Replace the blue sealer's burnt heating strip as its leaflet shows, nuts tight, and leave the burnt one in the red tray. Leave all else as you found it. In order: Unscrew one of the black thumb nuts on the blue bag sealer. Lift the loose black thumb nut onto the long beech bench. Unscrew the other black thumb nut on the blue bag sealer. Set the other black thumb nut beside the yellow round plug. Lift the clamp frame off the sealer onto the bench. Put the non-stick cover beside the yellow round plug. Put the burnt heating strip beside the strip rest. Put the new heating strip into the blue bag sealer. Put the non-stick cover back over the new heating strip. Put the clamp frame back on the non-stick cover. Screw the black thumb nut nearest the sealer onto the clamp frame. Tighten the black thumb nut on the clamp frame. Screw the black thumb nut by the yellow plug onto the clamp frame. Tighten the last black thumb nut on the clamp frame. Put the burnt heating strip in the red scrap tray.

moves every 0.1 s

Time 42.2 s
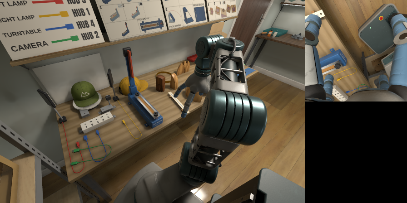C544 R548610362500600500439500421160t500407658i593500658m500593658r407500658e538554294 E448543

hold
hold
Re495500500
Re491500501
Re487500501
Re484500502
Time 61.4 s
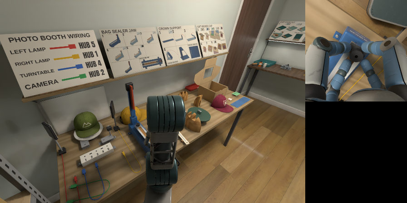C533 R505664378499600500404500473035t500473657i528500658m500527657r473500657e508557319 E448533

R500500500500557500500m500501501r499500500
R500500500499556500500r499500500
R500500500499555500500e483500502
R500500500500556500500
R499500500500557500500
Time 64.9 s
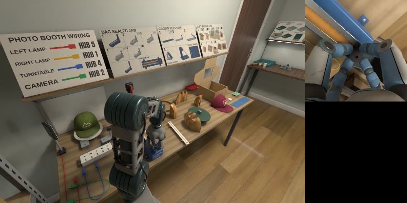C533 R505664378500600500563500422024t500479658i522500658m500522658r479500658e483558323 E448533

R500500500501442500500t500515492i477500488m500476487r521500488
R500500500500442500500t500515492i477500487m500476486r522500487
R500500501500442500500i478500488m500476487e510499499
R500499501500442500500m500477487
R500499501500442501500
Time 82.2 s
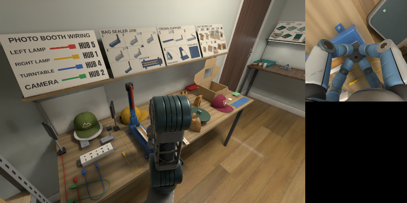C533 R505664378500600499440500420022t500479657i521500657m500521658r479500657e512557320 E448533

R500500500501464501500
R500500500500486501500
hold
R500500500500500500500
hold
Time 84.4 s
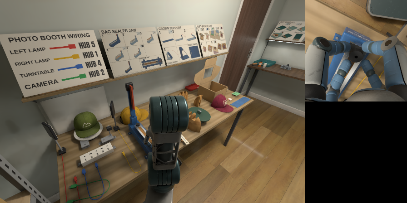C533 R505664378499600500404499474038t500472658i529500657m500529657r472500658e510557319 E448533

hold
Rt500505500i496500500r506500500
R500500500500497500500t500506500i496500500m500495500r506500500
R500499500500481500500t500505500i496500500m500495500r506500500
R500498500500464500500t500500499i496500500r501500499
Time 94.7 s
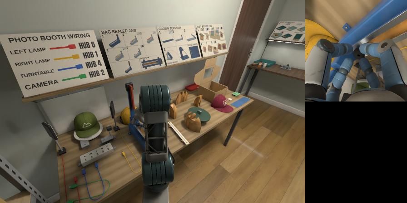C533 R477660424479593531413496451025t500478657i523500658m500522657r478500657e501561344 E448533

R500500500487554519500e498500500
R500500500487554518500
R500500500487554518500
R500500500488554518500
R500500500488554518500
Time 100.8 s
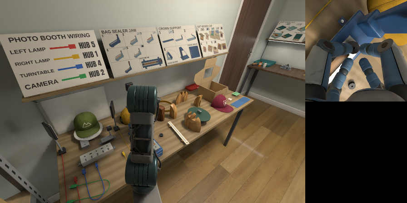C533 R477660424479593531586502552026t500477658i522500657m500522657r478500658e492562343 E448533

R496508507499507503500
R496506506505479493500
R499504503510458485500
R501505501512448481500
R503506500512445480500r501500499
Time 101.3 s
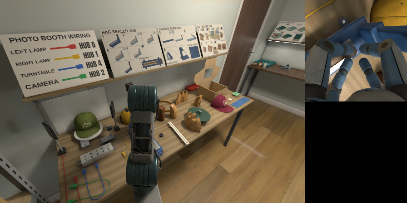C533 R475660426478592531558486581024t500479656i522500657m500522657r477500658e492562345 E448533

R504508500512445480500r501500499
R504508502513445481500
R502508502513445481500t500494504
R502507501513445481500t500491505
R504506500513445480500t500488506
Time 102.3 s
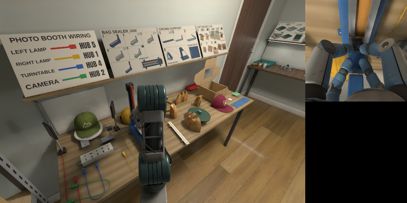C533 R475660426478593530403478498030t500473660i521500656m500522657r478500657e499562346 E448533

R504507503513445481500t500500499
R501504503514444481500t500509497i501500502
R500503502514445482500t500510496
R501503500513445481500t500506498m500498500
R502505500513445481500
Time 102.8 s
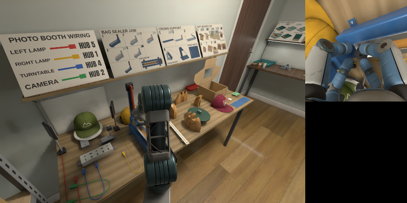C533 R475660426478593531450516415027t500477658i522500658m500523657r478500657e503563346 E448533

R504505500512449482500m500498500
R509503498508468488500m500499501
R510499496504487494500
R506498496m500501502
Rm500501501
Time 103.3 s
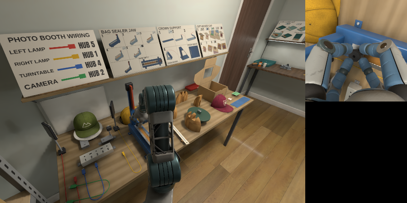C533 R477660424479593531499531405024t500478658i522500658m500521658r478500657e505562344 E448533

Ri500500499m500501500
hold
hold
R499500500495522508500
R499500500490544515500
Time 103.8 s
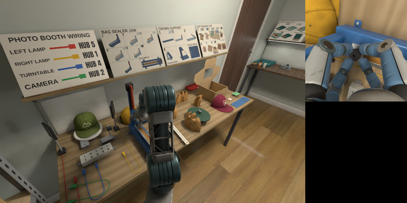C533 R477660424479593531487529405025t500478658i522500657m500522658r478500657e505562344 E448533

R500500500488554518500
R501500500487555518500
R501500500487555518500
R500500500488554518500
R500500500488554518500
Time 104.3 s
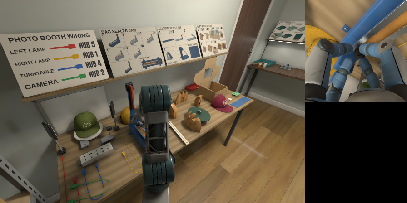C533 R477660424479593531409493460025t500478658i522500657m500522658r478500657e501561343 E448533

R500500500488554518500
R500500500487554518500
R500500500487554518500
R500500500488554518500
R500500500488554518500
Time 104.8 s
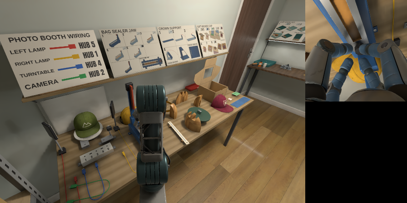C533 R477660424479593531426464557025t500478658i522500657m500522658r478500657e498561343 E448533

R500500500488555518500
R500500500488555519500
R500500500488554519500
R500500500488554518500
R500500500487554518500
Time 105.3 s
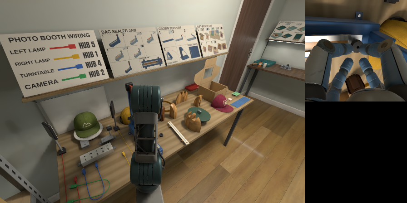C533 R477660424479593531521473594025t500478658i522500657m500522658r478500657e494561343 E448533

R500500500487554518500
R500500500488554518500
R499501501489551517500
R497504504493532511500
R496507507498508503500
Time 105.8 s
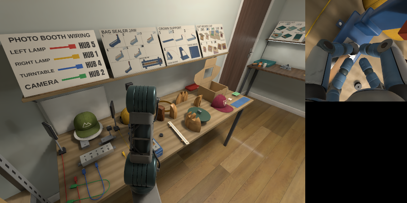C533 R477660424479593531589506545025t500478658i522500657m500522658r478500657e491562344 E448533

R497506505505480493500
R499505502510458485500
R501505501512447482500
R503507501512445481500t500498501
R504508501513445480500
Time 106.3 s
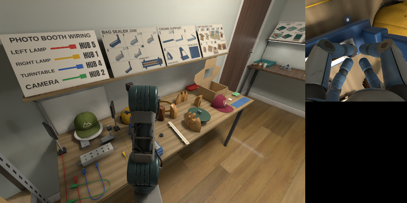C533 R475660426477592531539480590022t500481656i522500657m500522658r478500657e493562346 E448533

R504508501513446480500t500496502e509500503
R502508501513445480500t500493504
R503507501513445481500t500490505
R504506500513445481500t500488506
R505506501512445481500t500485507
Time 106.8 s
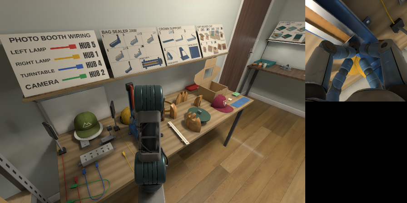C533 R475660426478592531440462570017t500486654i522500657m500522658r478500657e497562346 E448533

R504506501512445480500t500484507
R504506500513446480500t500481508i499500500
R506507500513446481500t500481507i498500500
R508509500512446480500t500482506i497500500
R508509502512446480500t500489503
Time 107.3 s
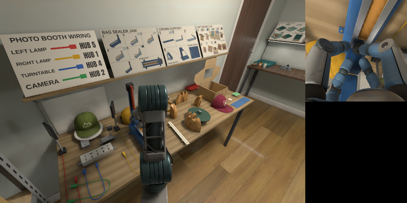C533 R475660426479593530404485478034t500469661i520500656m500522658r478500657e500562346 E448533

R501506504513444481500t500506498
R500502502514444481500t500510496
R501504500514445481500t500509497i501500502m500498499
R502505500513445481500i501500501
R505506500512449482500i501500500m500498500
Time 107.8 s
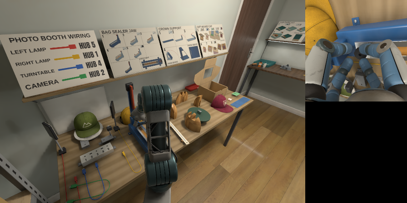C533 R474660426478593531469523408026t500477658i522500658m500522656r478500657e503563346 E448533

R509502498508468488500
R511499496504488494500m500500502
R505498496
hold
Rm500501500
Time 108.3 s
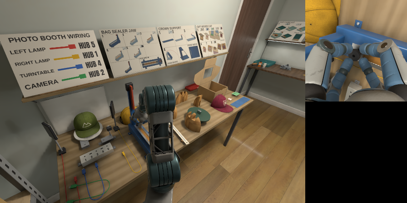C533 R477660424479593531499532405025t500478658i522500658m500521658r478500657e505562344 E448533

R499500500
R499499499500499500500
hold
hold
R494499500495522508500t500506500i495500500m500495500r505500500
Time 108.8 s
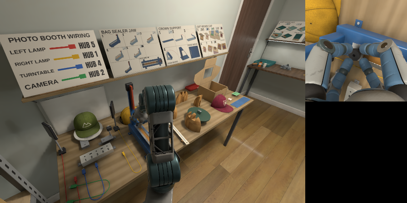C533 R477660423479593531499532405026t500478658i522500658m500522658r478500657e505562343 E448533

R488497500490545515500
R491498500487554518500i495500500m500495500
R497499500487554518500t500503498i495500498m500495498r504500498
R501500501488554518500t500507496i489500495m500489495r510500495
R500500500488554518500t500501500i499500500m500499500r501500500
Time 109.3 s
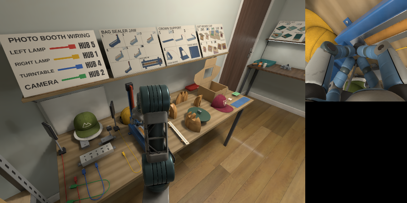C533 R474659424479593531418501442010t500486656i514500656m500514656r485500656e500561343 E448533

R499500500487555518500t500498502
R500500500487555518500t500497502i504500502
R500500500488554518500
R500500500488554518500r499500501
R500500500488554518500
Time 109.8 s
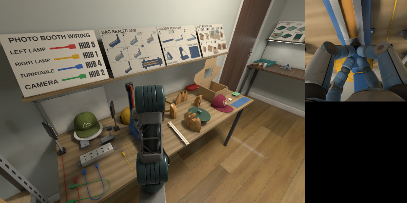C533 R474659424479593531414467539012t500484657i516500657m500515657r484500657e497561343 E448533

R500500500487554518500
R500500500487554519500
R500500500488555519500
R500500500488555518500
R500500500488554518500
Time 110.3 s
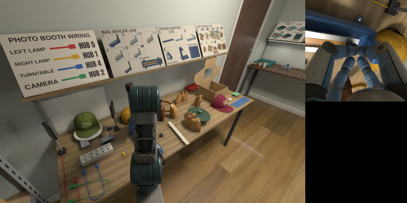C533 R474659424479593531500468595012t500484657i516500657m500515657r483500658e493561342 E448533

R500500500488554518500
R500500500487554518500
R500500500487554518500
R500501500489551517500
R499504501493532511500
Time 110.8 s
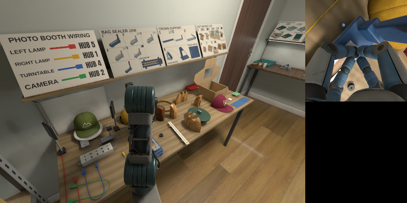C533 R474659424479593531585502552012t500484657i516500657m500515657r483500658e490562342 E448533

R498507502498508503500
R499507502505480493500e505501505
R499505501510458486500
R500503501512447482500r495500503
R501502501513444481500r492500504
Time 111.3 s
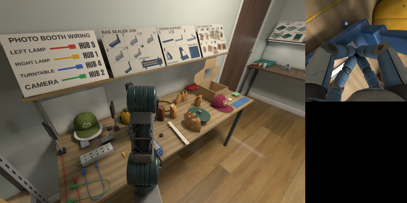C533 R473660424479593531558486580012t500484657i516500657m500516657r490500654e492562344 E448533

R501502501513444481500r491500505
R502503501512445481500r490500505
R503503502512445481500r490500504
R504504503513445481500r490500504
R503504504514445482500r491500503
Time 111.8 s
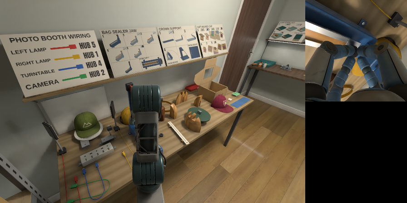C533 R473660424479593530458463583013t500483657i516500657m500516657r483500658e495561344 E448533

R502504505513445482500
R500504504513444481500r502500499
R498504503514444481500r505500498
R498503502514444482500
R498503502513444482500r504500499
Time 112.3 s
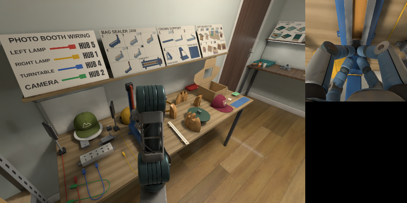C533 R473660424479593531402478498013t500484658i516500657m500516657r482500658e498561344 E448533

R499503503513444481500
R500504504513445481500t500501500
R501504504514445482500i500500502
R501504505514444482500
R499504504514444482500
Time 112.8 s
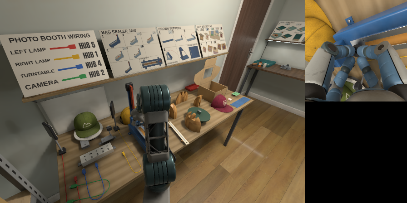C533 R474660424479593530449516416013t500484658i515500657m500516657r484500658e501562345 E448533

R497503502512448483500i501500502
R498499501508466489500
R500496500i501500501
R501496500
Ri500500499
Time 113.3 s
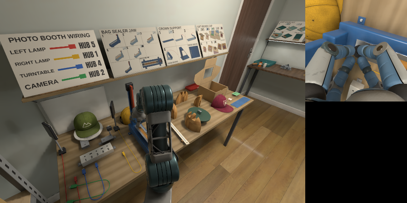C533 R474659424479593531499531405013t500484658i517500659m500516658r484500658e503562344 E448533

R500499500
hold
hold
R500500500495522507500
R500500500490544515500
R500500500488553518500
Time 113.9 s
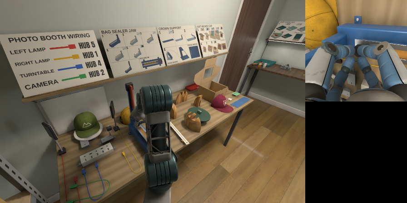C533 R474659424479593531467523409013t500484658i516500658m500516658r484500658e502562343 E448533

R500500500488554518500
R500500500488555518500
R499500500488554518500
R500500500487554518500
R500501500487554518500
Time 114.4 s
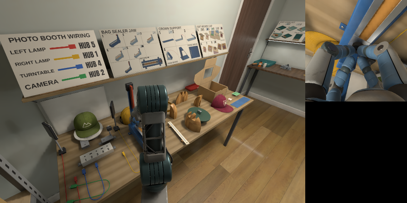C533 R474659424479593531403485479013t500484658i516500658m500516658r484500658e499561343 E448533

R500500500488554518500e497500500
R500500500488554518500
R501500500488555519500
R499500500487555519500
R499500500487554518500
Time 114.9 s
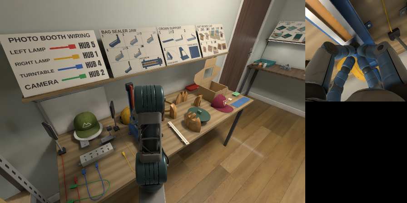C533 R474659424479593531441463572013t500484658i516500658m500516658r484500658e496561342 E448533

R501500500488554518500
R500500500488554518500
R500500500488554518500
R500500500487554518500
R500500500488554519500
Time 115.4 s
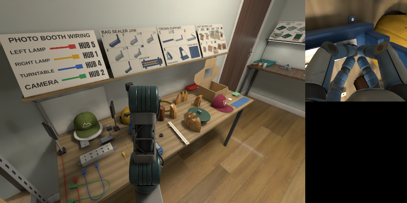C533 R474659424479593531540480589013t500484658i516500658m500516658r484500658e493561342 E448533

R500500500488555518500
R500501500488551517500
R499504501493532511500
R499507502499508503500
R498507501505480493500
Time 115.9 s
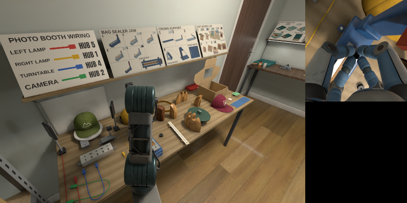C533 R474660424479593531589505545013t500484658i516500658m500516658r487500656e490562343 E448533

R499505502509458486500r496500502
R499504502512447482500
R500503501513444481500r493500503
R500502501513444481500r490500504
R502503501512445481500r490500505
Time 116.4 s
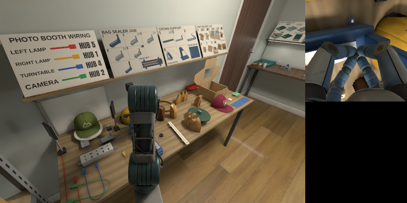C533 R473660424479593531519473594013t500484658i516500658m500516658r488500655e493562344 E448533

R503503502513445481500t500499500r490500505
R504504503513445481500r491500504
R503505504513445481500r492500503
R502505505513444481500r494500502e511502504
R500504505513444482500r502500499
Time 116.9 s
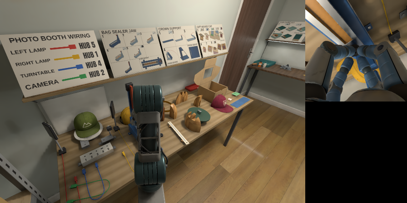C533 R474660424479593530425465556013t500484657i516500658m500516658r478500660e496561344 E448533

R499504504513444482500r505500498
R498503502513444482500
R498503502514444482500
R499504502514444482500r502500499
R500504503514445482500
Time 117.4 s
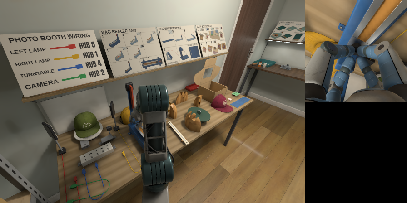C533 R473660424479593530409493458014t500483658i516500657m500516658r483500658e500562345 E448533

R500504504514445481500
R500504504514444481500
R498504503513444482500
R498503502512448483500
R499499501508466489500
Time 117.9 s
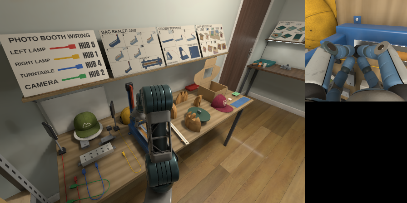C533 R473660424479593530487528405014t500483658i517500657m500516657r484500657e503562345 E448533

R501495500i500500501
hold
R501498499i499500500
hold
hold
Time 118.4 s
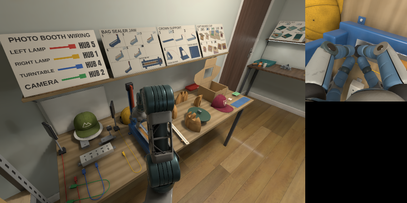C533 R474658423479593531499531405014t500483658i516500658m500516657r484500657e504562343 E448533

R500501500496503498500t500489500i512500499m500512500r488500500
R499502501491507497500t500488500i513500499m500513500r487500500
R498503502489509496500
R498503502489509495500
R499503502489509495500
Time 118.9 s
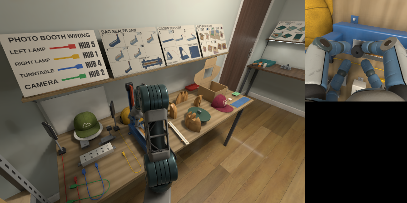C533 R474659424487597519489518402038t500472658i528500657m500528658r471500657e499564349 E448533

R499503502490509495500t500499500
R499505501494506496500
R499507501
R499508501499500500500
R499507501
